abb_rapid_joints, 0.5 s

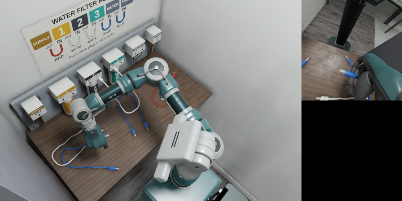R joints 105 13 -106 93 -55 84 90, 425 47 941, 23 -19 -95, -93 24 -27, 3, tips 18 34 106, 20 58 108, 6 45 62, -10 42 56, -22 42 51. Torso joints 642. Base. Camera 29 258 1916, 34 -45 -83, -71 -70 9
MoveAbsJ [104.8,13.2,-106.1,93.2,-54.5,83.7,90.3], vmax, fine, tool0;
g_MoveTo 2.5;
Set_thumb [18.3,33.9,106.0];
Set_index [19.6,58.0,107.8];
Set_middle [6.4,44.8,62.0];
Set_ring [-10.3,41.9,55.9];
Set_little [-21.8,41.9,50.7];
Set_torso [641.8];
Set_base [0.0,0.0,0.0];

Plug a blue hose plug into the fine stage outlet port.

MoveAbsJ [118.8,9.9,-98.2,97.6,-61.9,92.6,75.6], vmax, fine, tool0;
g_MoveTo 0.0;
Set_thumb [19.1,41.2,102.6];
Set_index [20.5,49.4,103.1];
Set_middle [6.5,44.6,62.5];
Set_ring [-10.5,42.1,55.7];
Set_little [-21.2,41.2,51.2];
